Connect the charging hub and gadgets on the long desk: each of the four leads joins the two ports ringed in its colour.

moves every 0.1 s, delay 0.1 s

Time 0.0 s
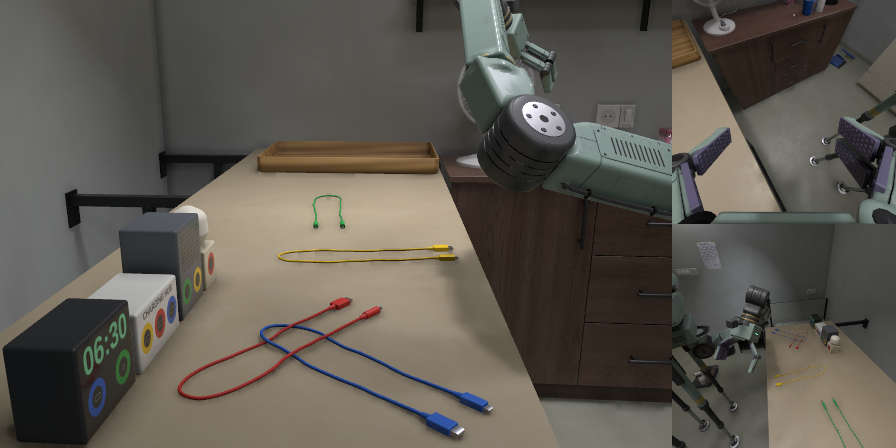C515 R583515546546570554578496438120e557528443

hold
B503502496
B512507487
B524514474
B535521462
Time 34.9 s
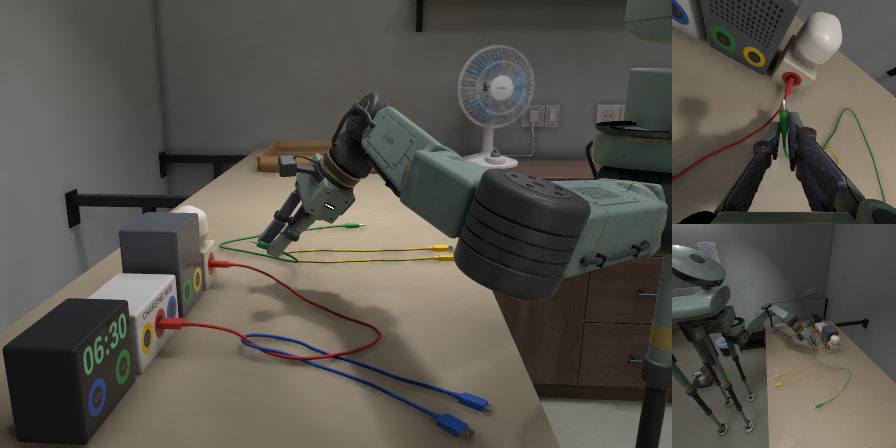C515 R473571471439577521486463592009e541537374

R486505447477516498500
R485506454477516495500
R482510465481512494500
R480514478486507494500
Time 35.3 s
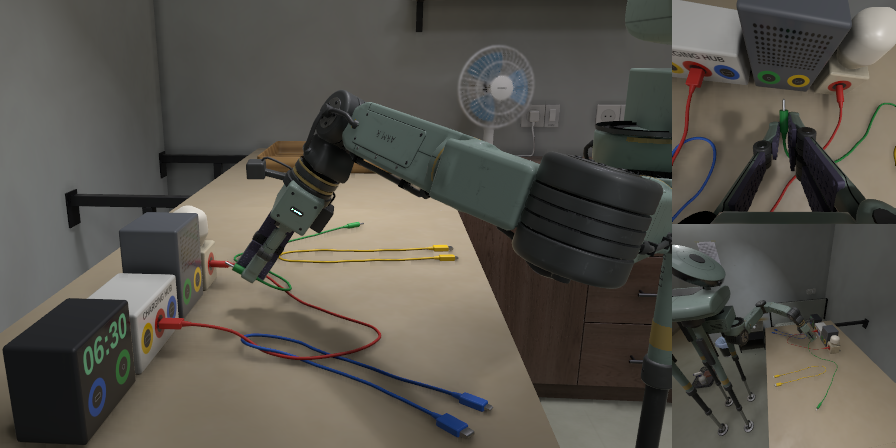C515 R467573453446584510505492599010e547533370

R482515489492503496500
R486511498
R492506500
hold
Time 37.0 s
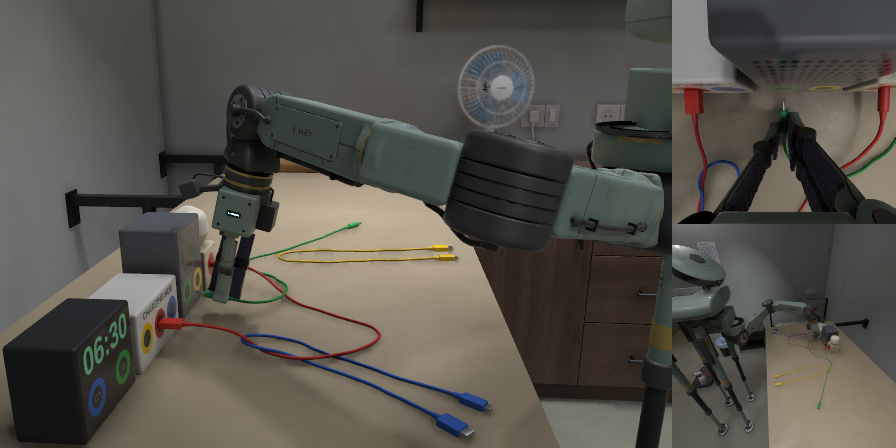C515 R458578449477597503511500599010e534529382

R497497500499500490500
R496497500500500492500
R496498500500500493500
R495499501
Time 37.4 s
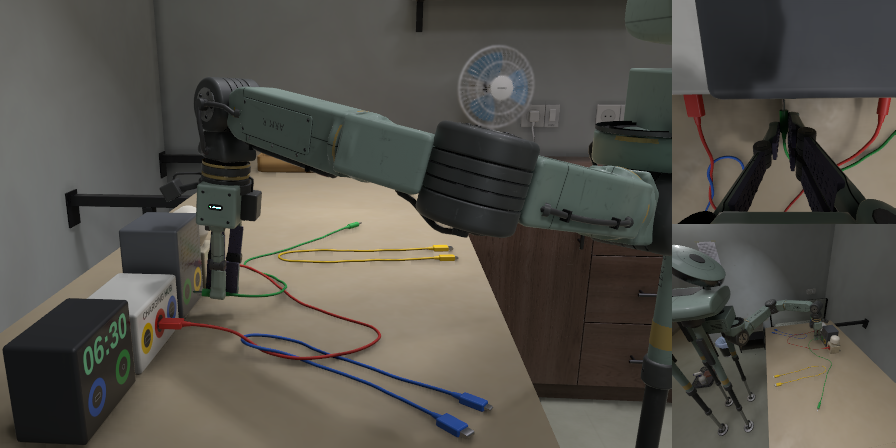C515 R457577449491600501511500599010e529528388

R495500501499500499500
R495500500
R495500500
R495500500
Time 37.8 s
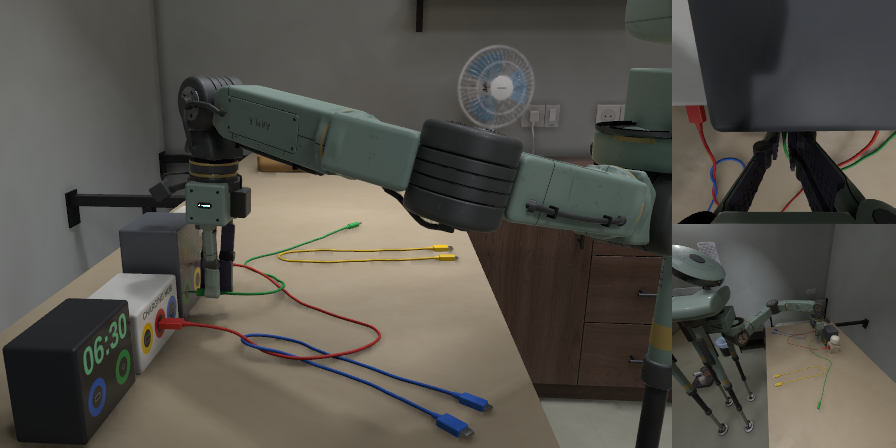C515 R455577449495600500511500599010e526528391

R495500500
R494500500
R493500501
R493500501
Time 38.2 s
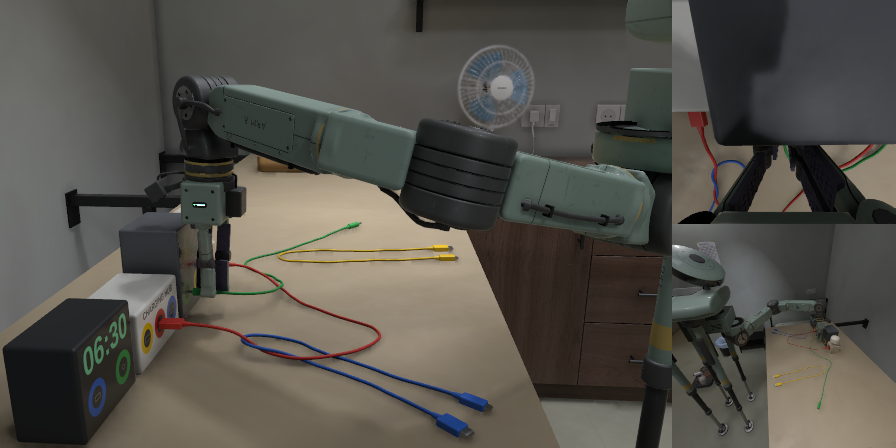C515 R453577449496600500511500599010e525528393

R492500501
R491500501
R490500501
hold
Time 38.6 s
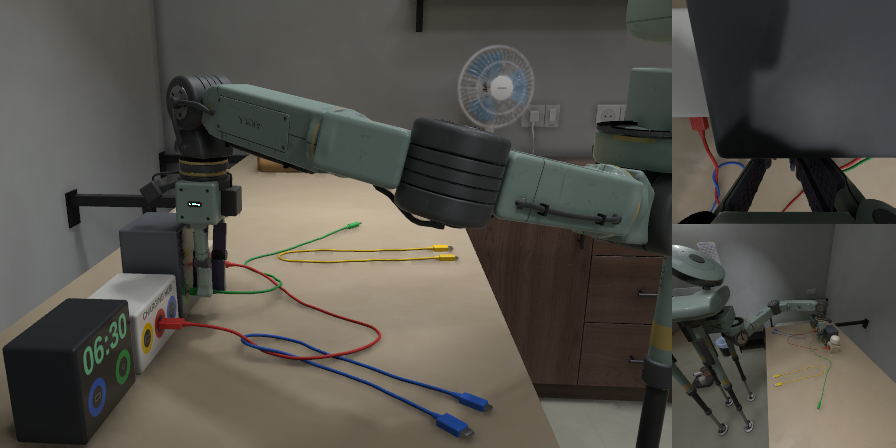C515 R453576449497600500511501599010e524528394

hold
hold
R498500500
R501500500
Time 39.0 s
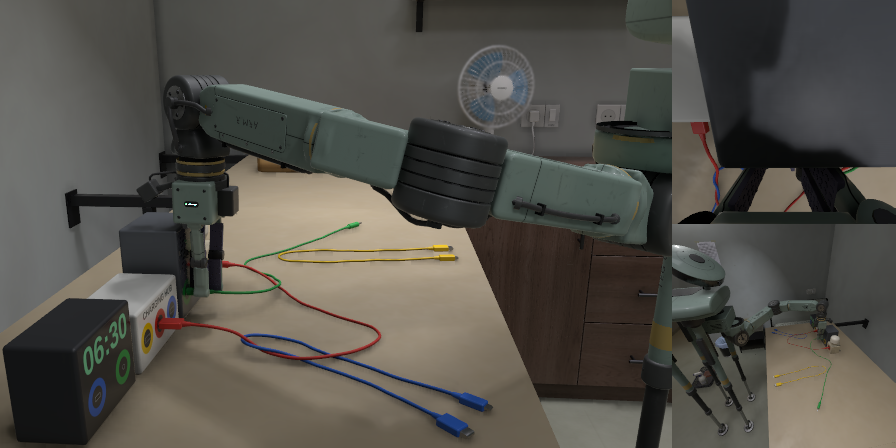C515 R451577450497600500511501599010e524528395

R502500500
hold
hold
R500500500500500500500
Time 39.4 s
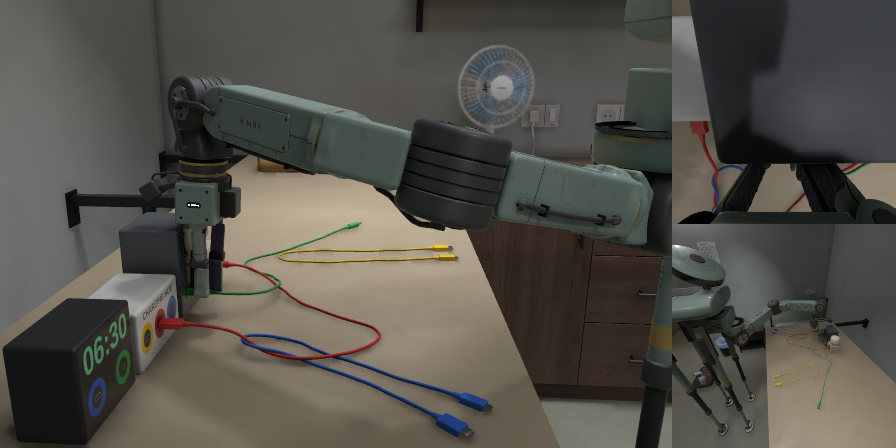C515 R451577449494600500511501599010e525528393

hold
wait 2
R501500500500500500512
hold
hold
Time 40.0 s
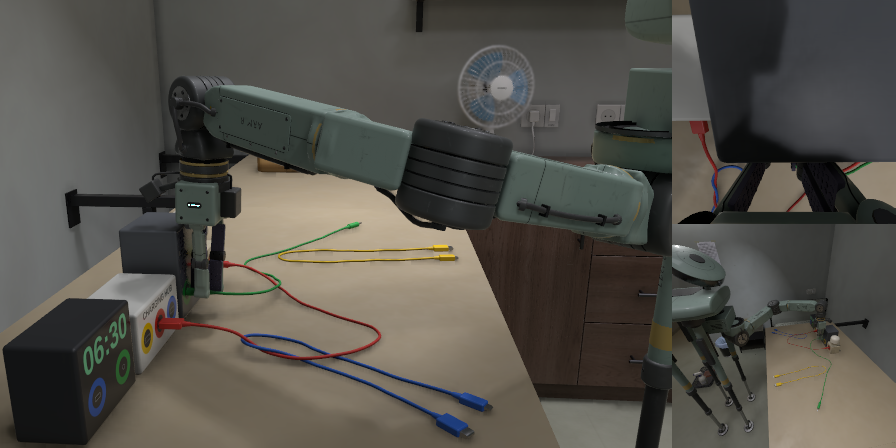C515 R452577449494600500511501599014e525528393

hold
hold
hold
R504492501
R510484503501502502500
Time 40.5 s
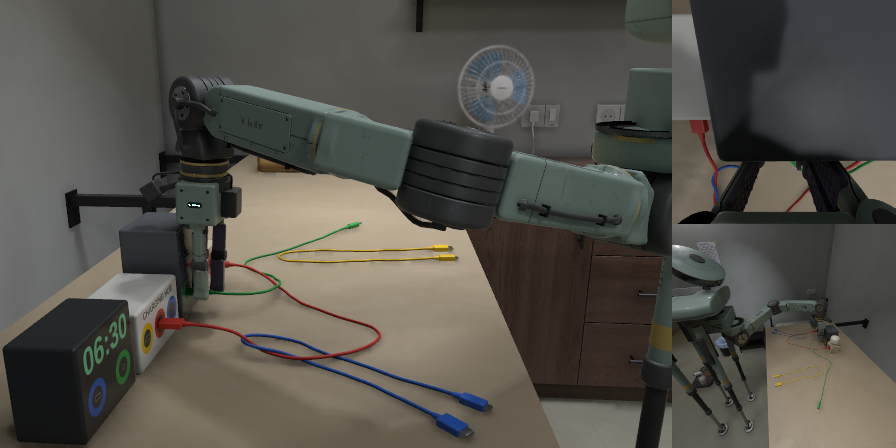C515 R452577449494600500511501599022e525528393

R516480511504508509500
R521482519506514517514
R522486526507518522500
R522490530506521524500
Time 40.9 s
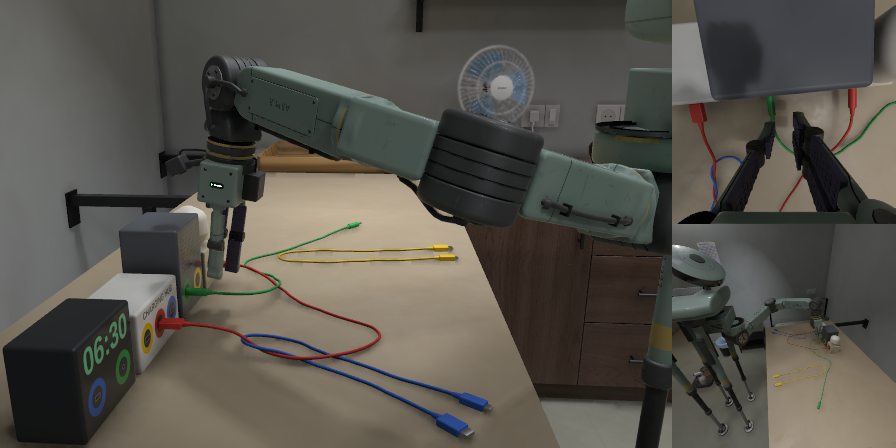C515 R458569454481598506522498598023e531526386

R522493535503522525500
R521495537501521524500
R521497540498521523500
R522499542496521523500
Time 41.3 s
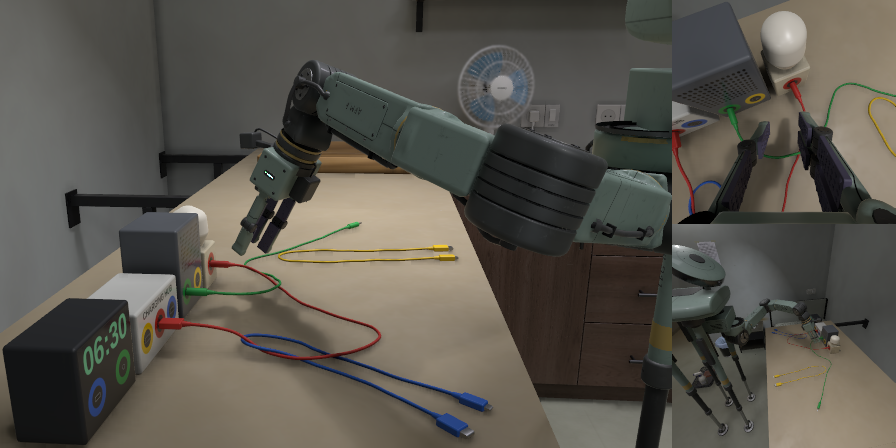C515 R468566468452585522550506586036e540529377

R522499544493520521500e491501507
R522500545491519519500
R521500547488519516500
R520500548486518514500
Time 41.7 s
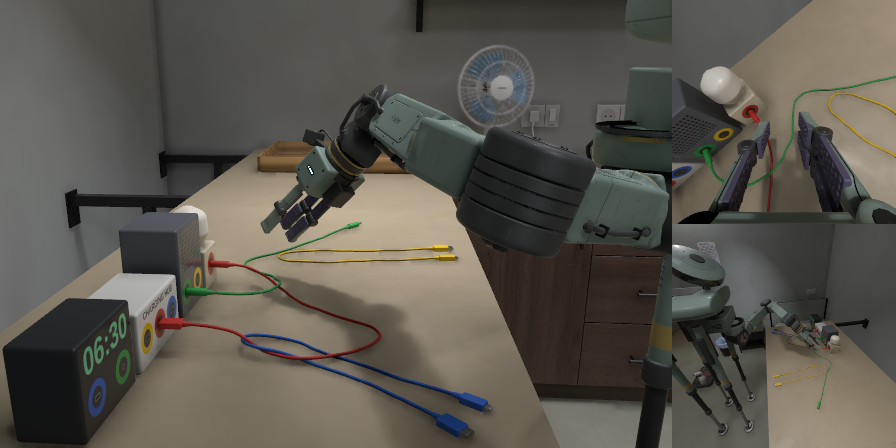C515 R477565487435569531567533566036e536529380

R521501550484518511500
R521501549483518508500e472484545
R519500549481519504500e472491549
R518501548480519501500e473497552
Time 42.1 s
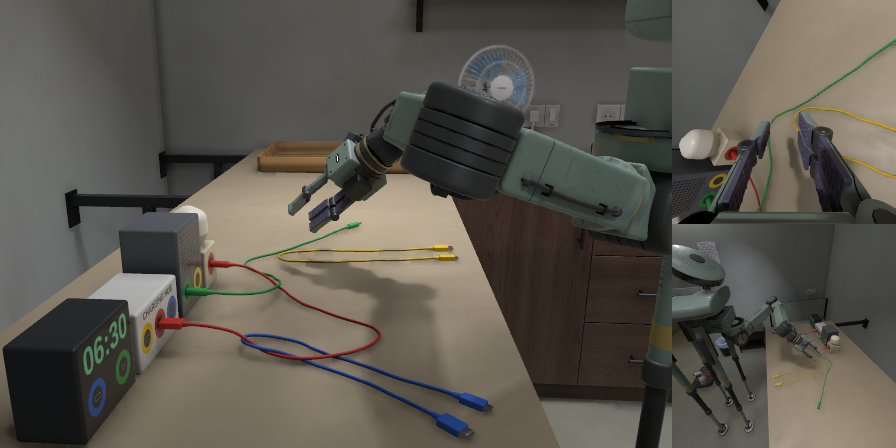C515 R486565508432565534573558536036e525520397

R517501547480519498500e476500553
R517502547480519494500e481495555
R516502544480520490500e486495555
R514501542480521488500e486508556
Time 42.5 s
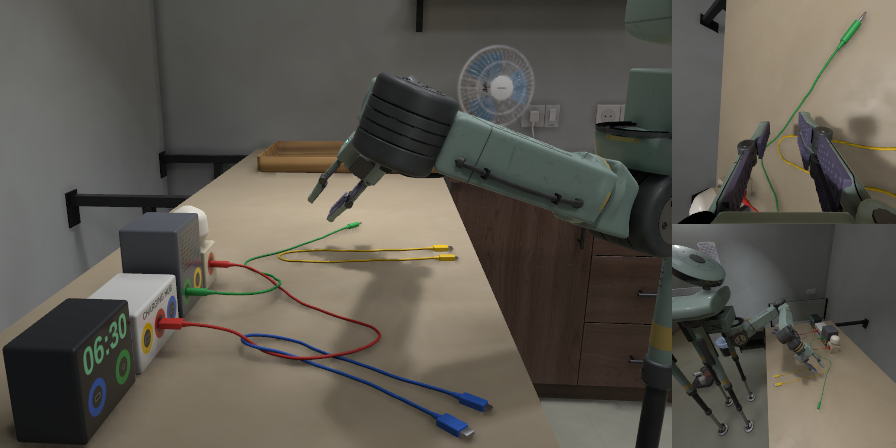C515 R495566531446579529580559490036e514518427

R512503539481521485500e488515556
R511505537482521482500e493512557
R510505535484521480500e497511557
R508506531486520479500e502507555
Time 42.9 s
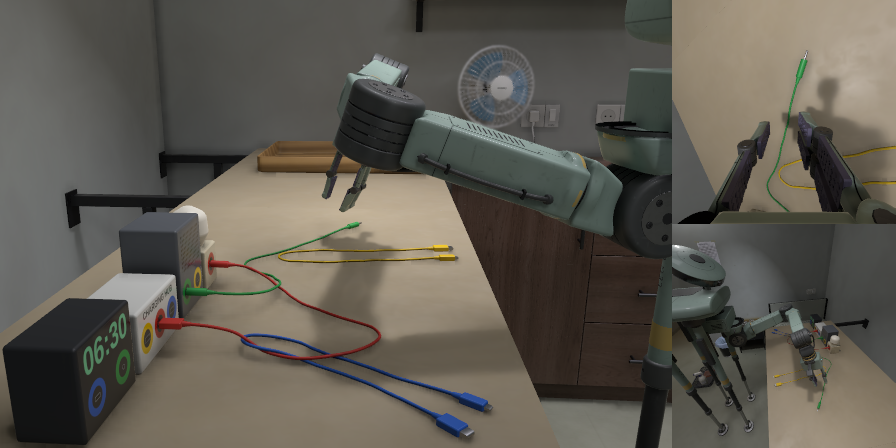C515 R500567546471594519582535455036e511522445

R504509524489516481500e505506546
R503510518492511485500e505510537
R501512509496505492500
R500512502
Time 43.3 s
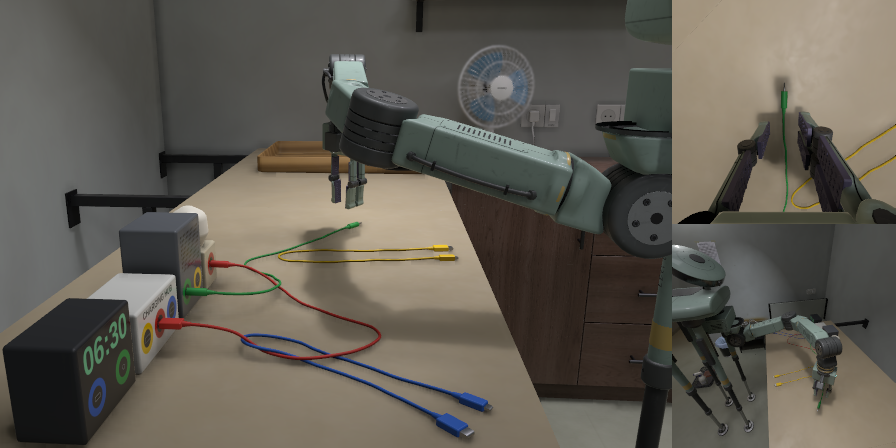C515 R503571557501600504574502433036e512526466

hold
R499502500
hold
hold
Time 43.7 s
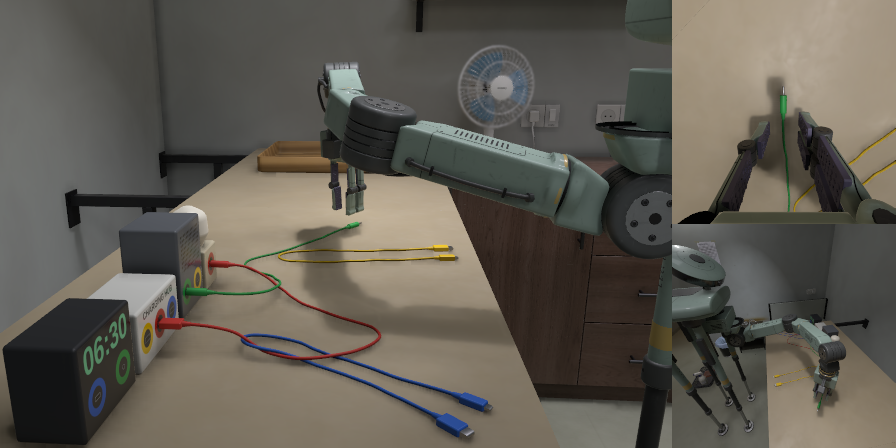C515 R503574557503600504573500432036e512528467

hold
R503507504500500500483
R505514507
R505519507
R503520504
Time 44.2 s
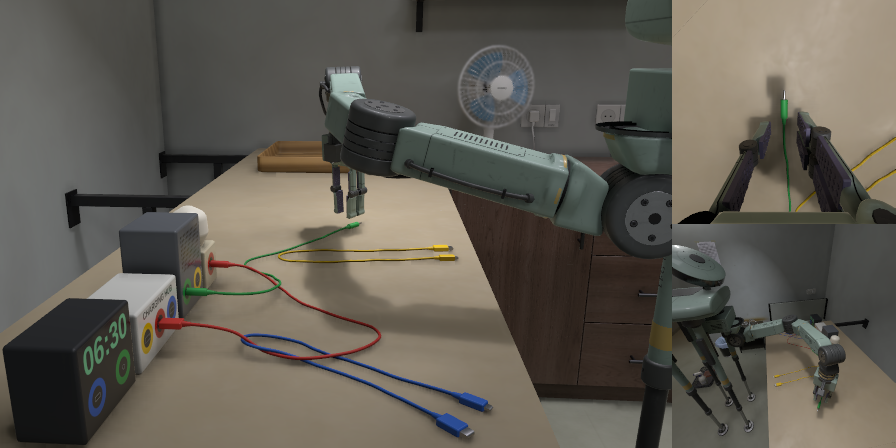C515 R504577559503600504573500432030e512529468

R501516502
R500510501
R500504500
hold
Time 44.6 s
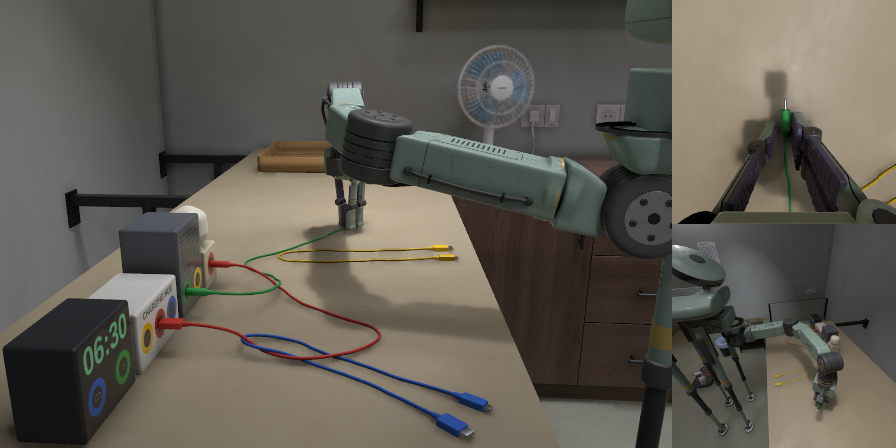C515 R505584560503600504573500432019e512533469

hold
R500500500500500500481
hold
hold
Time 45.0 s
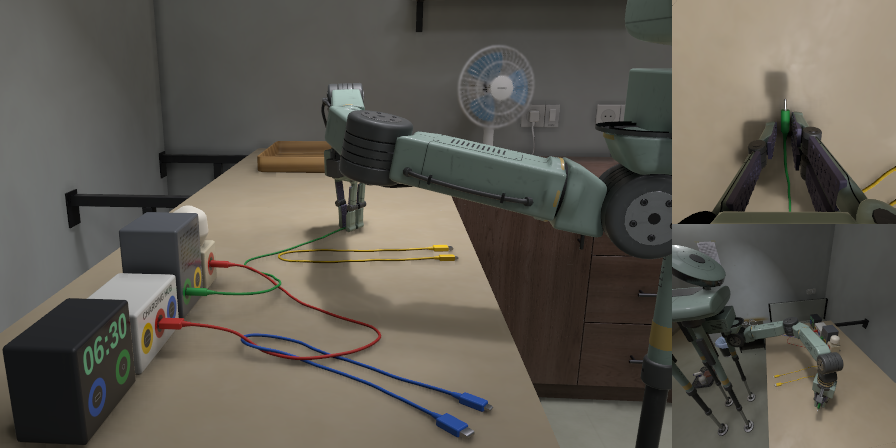C515 R505584560503600504573500432016e512533468

hold
hold
hold
hold
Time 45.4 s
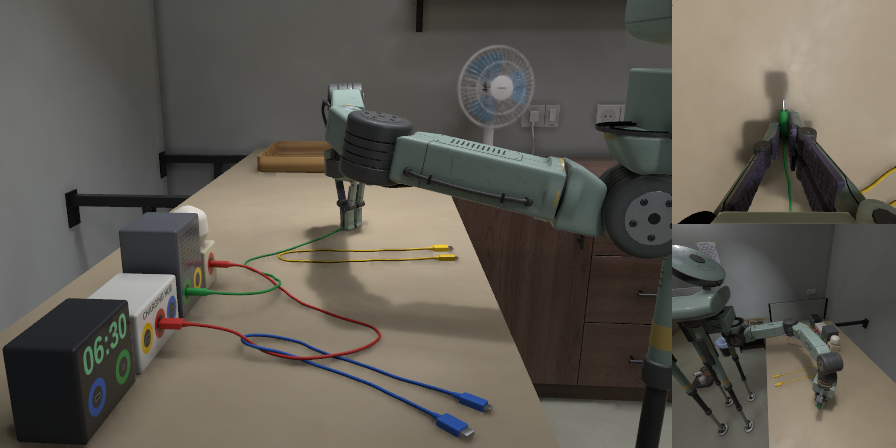C515 R505584560503600504573500432010e512533468

hold
R499491498
R498482493500498501500
R496477477502491505500
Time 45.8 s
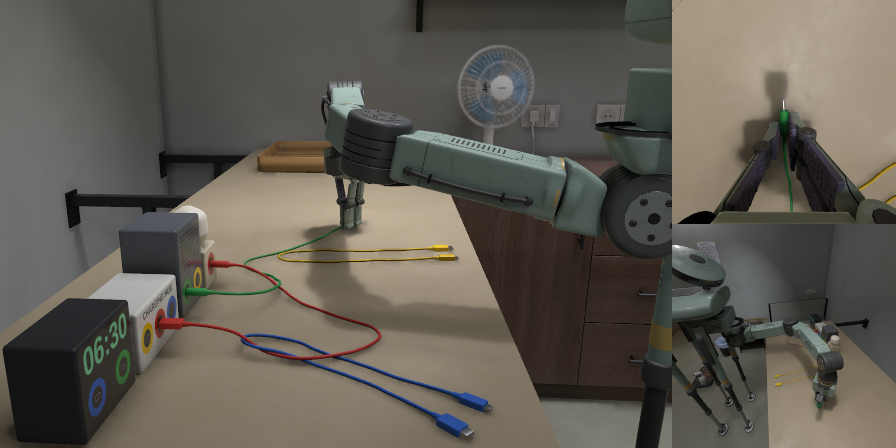C515 R504582559503600504573500432010e512532468

R493478461503483509500
R490482450504478511500
R489487446504477511500
R489492444505477510500
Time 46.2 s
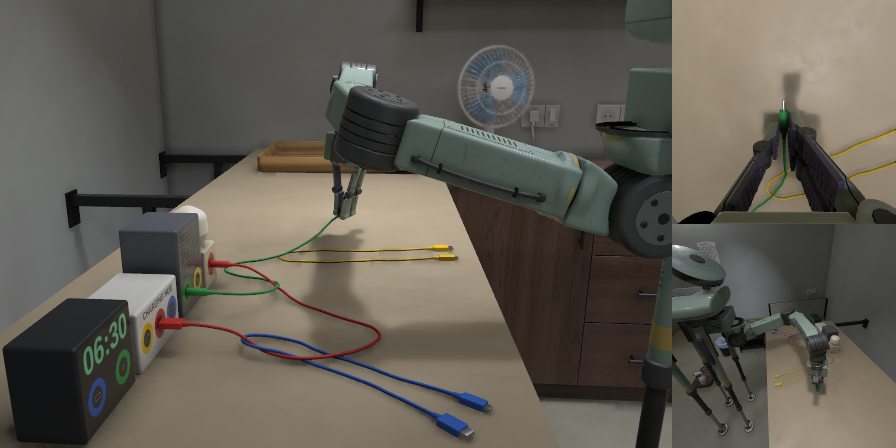C515 R501573542487599508587515454010e510524451

R488494442506477509500
R487495441506478508500e512494439
R487496442507479508500
R487498441508479507500
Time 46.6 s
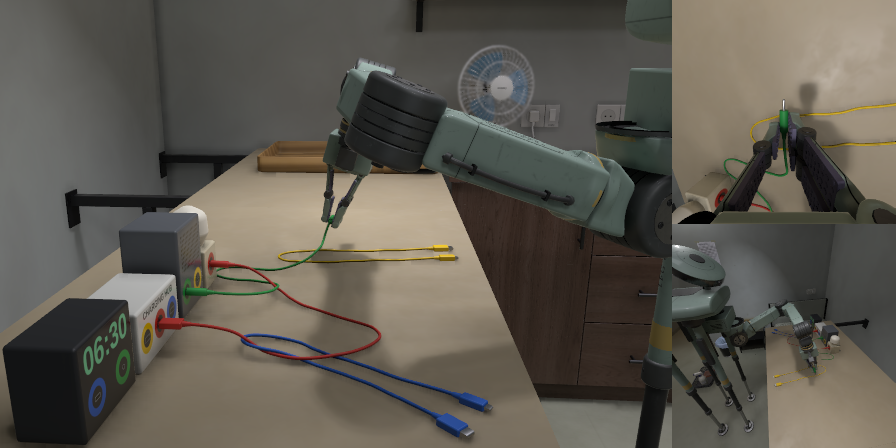C515 R495571518471595511594530486010e514519424

R487498441508479506500
R486498440508479505500
R486499442508481505500
R486500440509481504500
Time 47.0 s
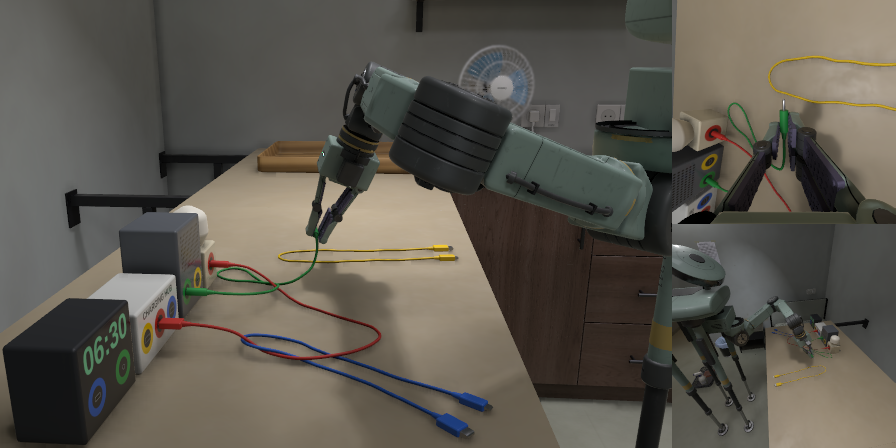C515 R489570492459590512590538520010e524520398

R486500441509481503500e536520452
R485500440509481503500e539522455
R485500441510481503500
R485501440510481502500
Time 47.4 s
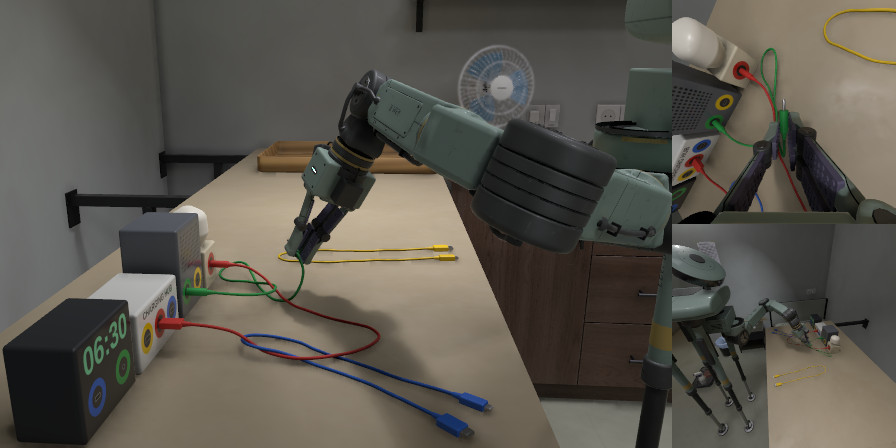C515 R483570466451586512578537550010e540527376

R485501440510481501500
R484502441510481500500
R484502440510480500500
R484502440510480499500
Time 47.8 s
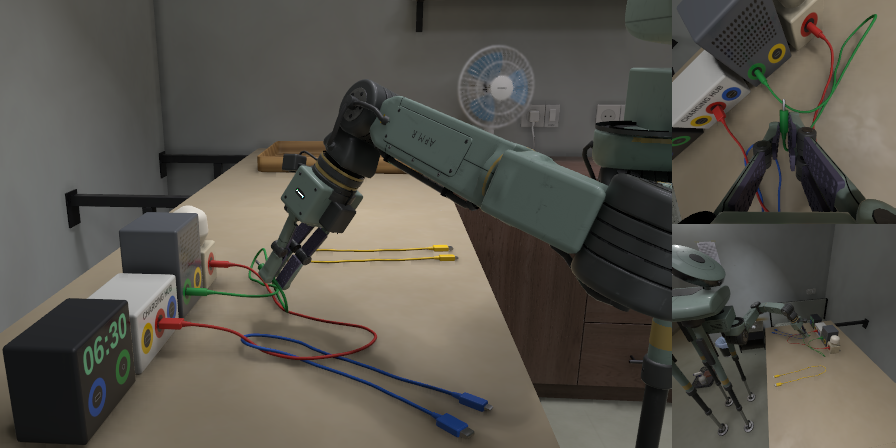C515 R475570437447584511557526578010e562539361

R483502441510480499500
R483503443510480498500
R483504442510479497500
R482506444510479497500
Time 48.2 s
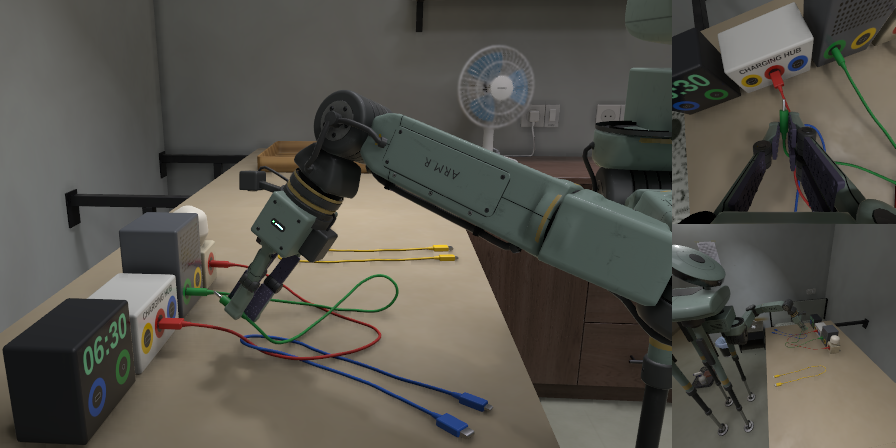C515 R469571415447584508535513593010e570544357

R480507449509480496500
R478511463506485496500
R478515478502491498500
R481514491500496499500
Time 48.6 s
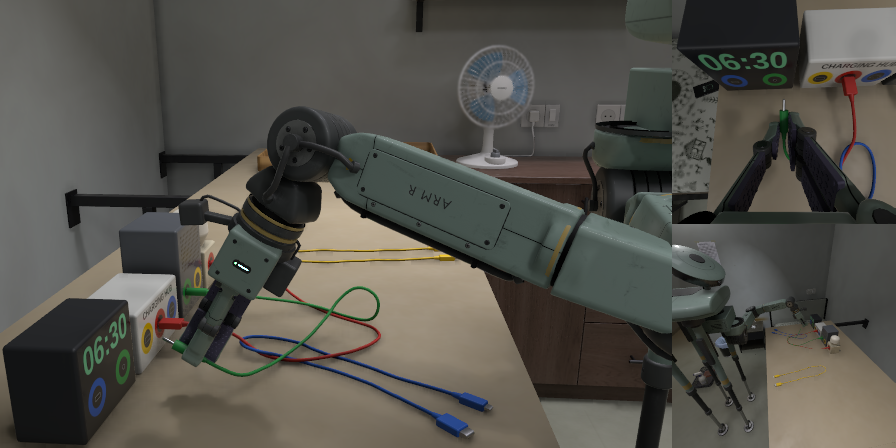C515 R460575396450586506511500599010e571547357

R488510499
R494505502
hold
hold
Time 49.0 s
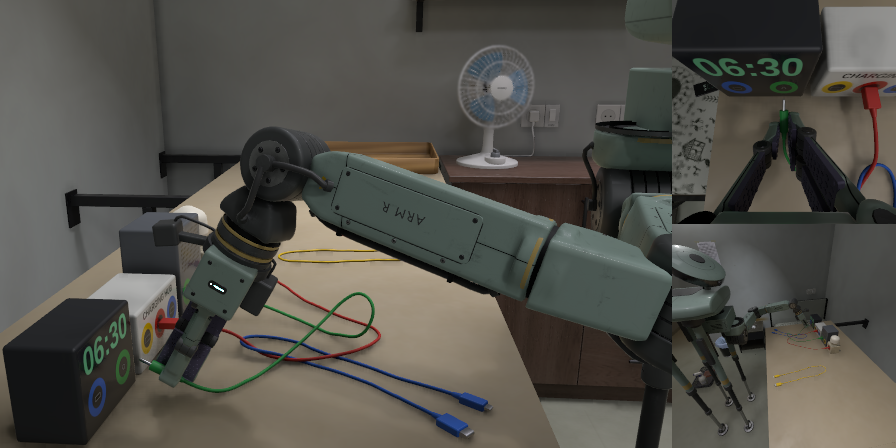C515 R455579395450587504509500600010e567548358

hold
hold
R499501500500500498500
R498501500500500495500
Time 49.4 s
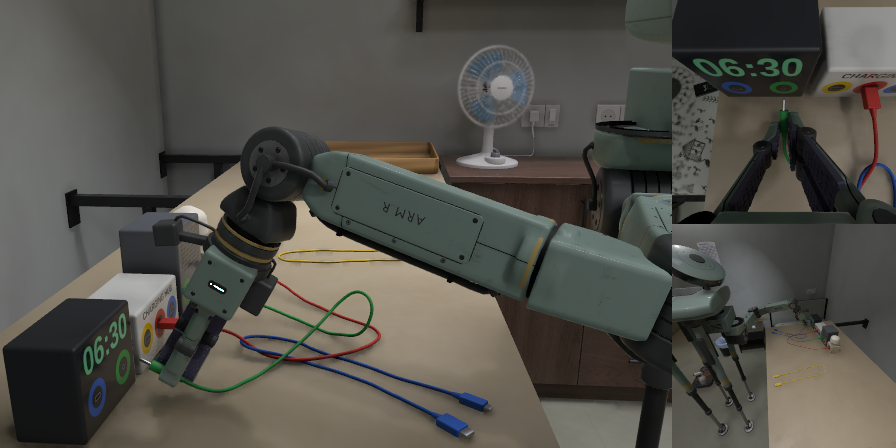C515 R455579395451587504509500600010e567548358

R498501500499500492500
R498500501499500488500
R497499500499500487500
R497498500498500487500
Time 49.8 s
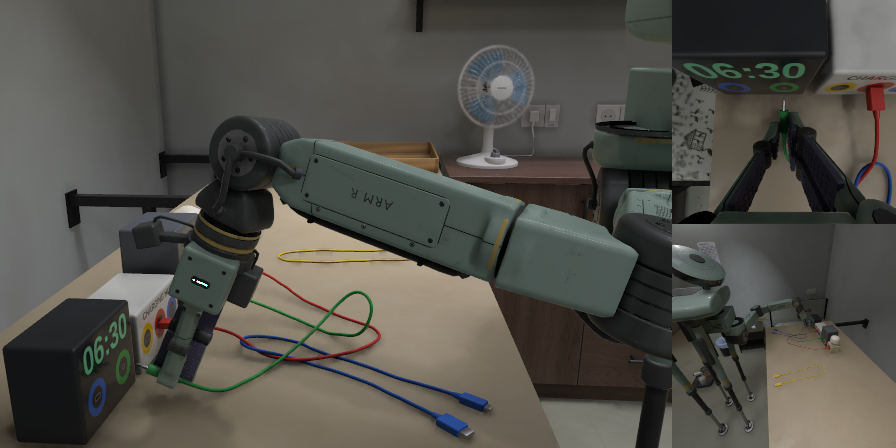C515 R454579395466594503510500600010e558542362

R497497500498500488500
R497496500499500489500
R497497500499500490500
R497497501499500490500
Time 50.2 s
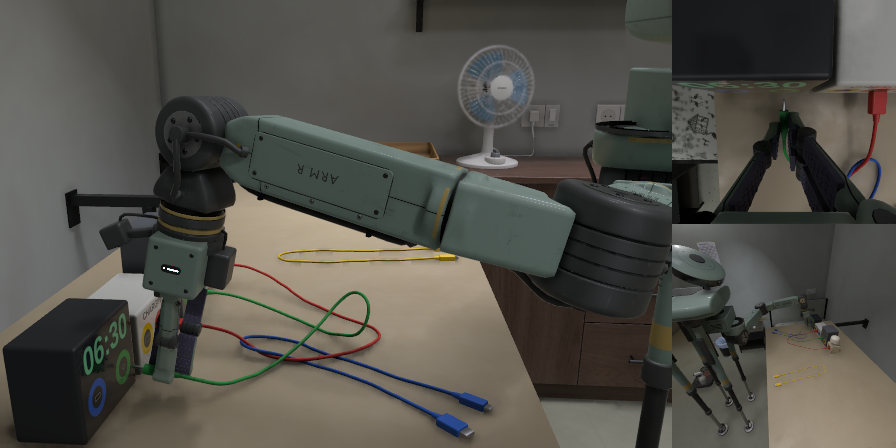C515 R453578395480598502510500600010e550538367

R497497501499500491500
R497497500499500492500
R496498500499500494500
R495499501
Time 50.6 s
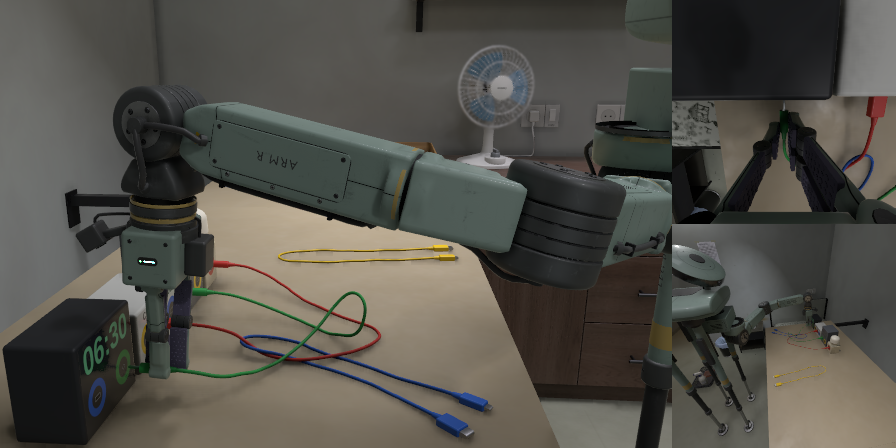C515 R451577395494600500510500600010e541534374

R495500500
R496500500
R495500500
R494500501
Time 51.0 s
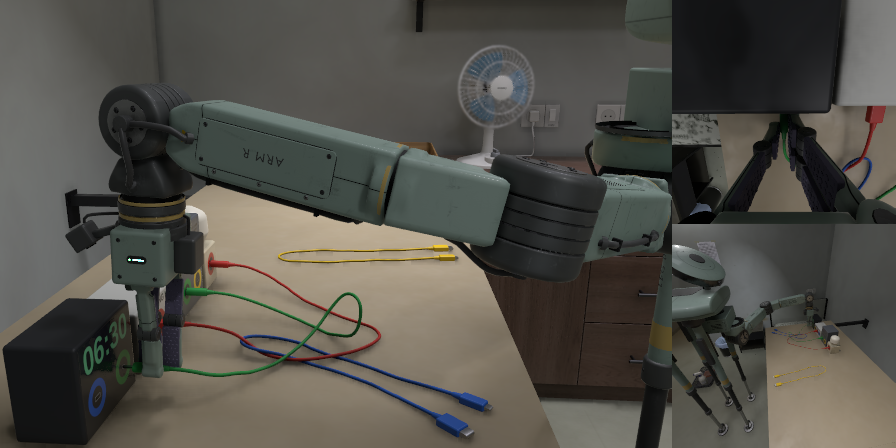C515 R450577395495600500510500600010e539534375

R495500500
R495500500
R494500500
R493500500
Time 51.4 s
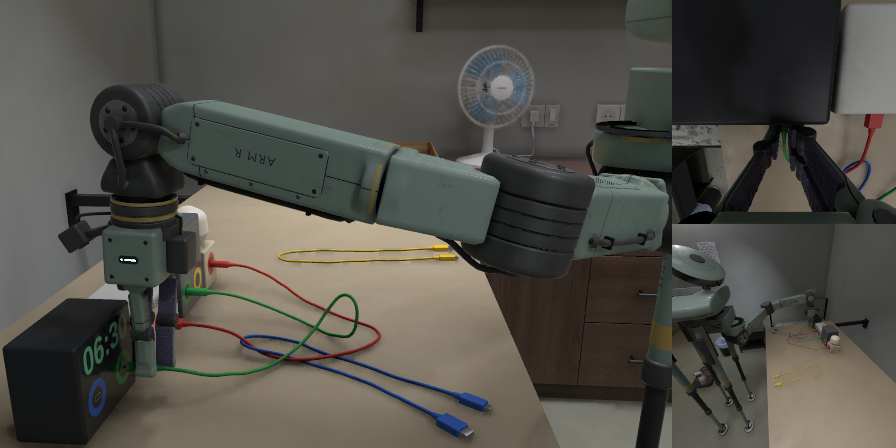C515 R448577396495600500510500599010e538534377

R493500501
R493500501
R493500500
hold
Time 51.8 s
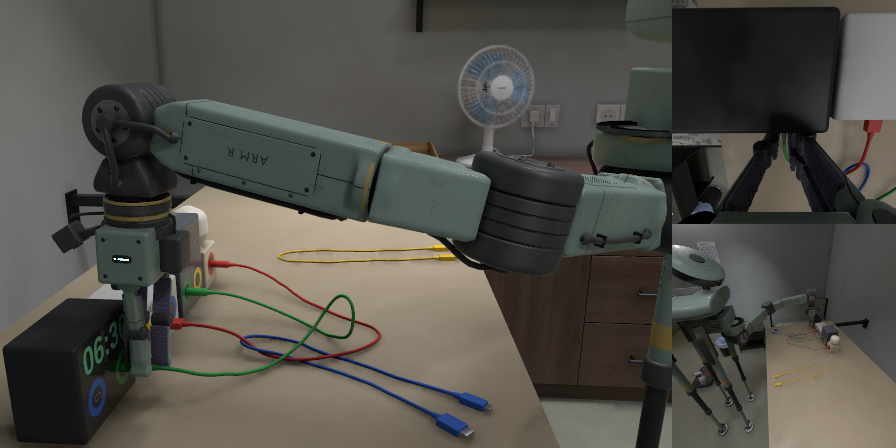C515 R447577396496600500510500599010e536534379

hold
R498500500
R501500500
R502500500
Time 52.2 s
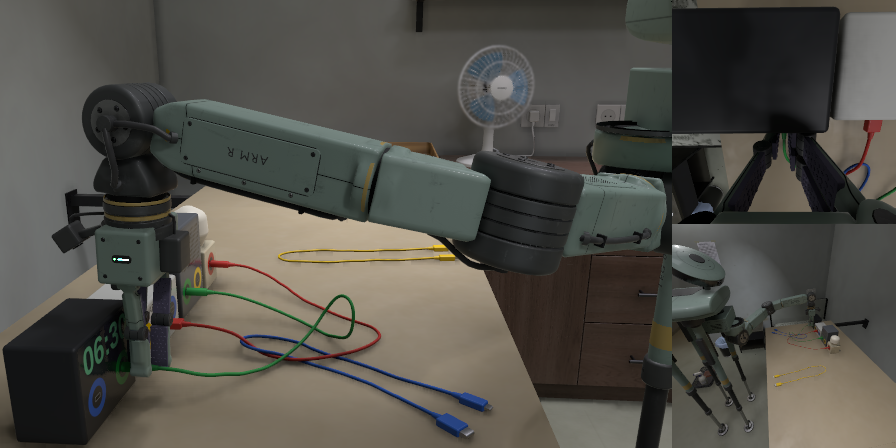C515 R447577396495600500510500599010e536534379

hold
hold
R501499500500500499512
hold
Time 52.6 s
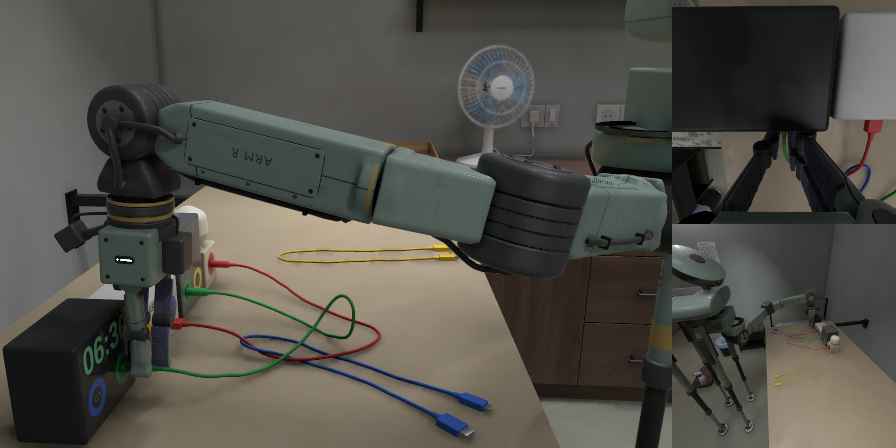C515 R447577396495600500510501600011e537534378

R501500500
hold
hold
hold
R504493500
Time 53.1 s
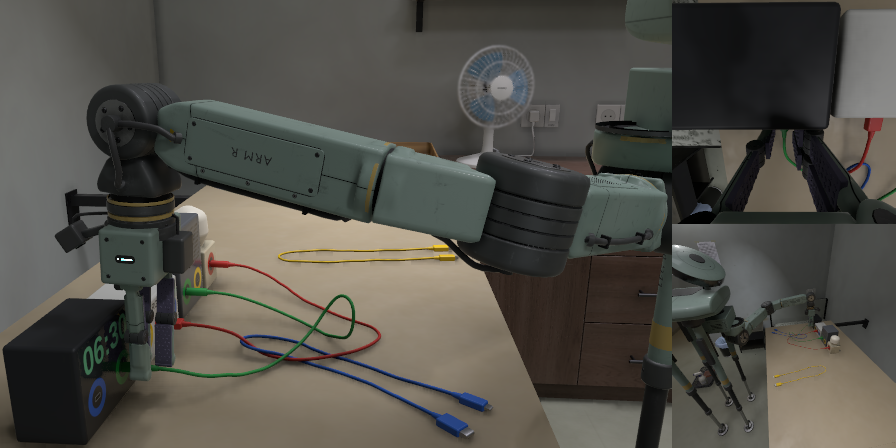C515 R447577396495600500510501600022e537534378

R510485500500498502500
R520479499498491507500
R529478499497482512514e539492473
R535482500497476515500e548496470
